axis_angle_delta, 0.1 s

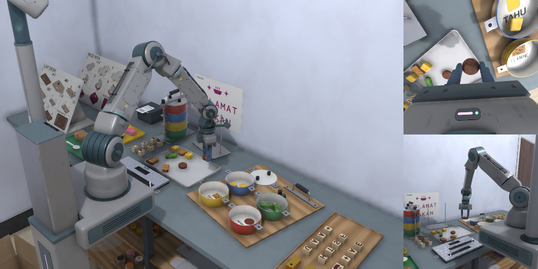R 565 -17 116, 0 1 -100, -50 -86 -1, 41. Base. Camera -634 -1107 1091, 64 60 -47, 69 -73 1

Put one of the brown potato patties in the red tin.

position: -2.4 -4.7 0.2; rotation: -0.49 0.85 -0.16 0.2; gripper: 4.1
base: 0.0 0.0 0.0
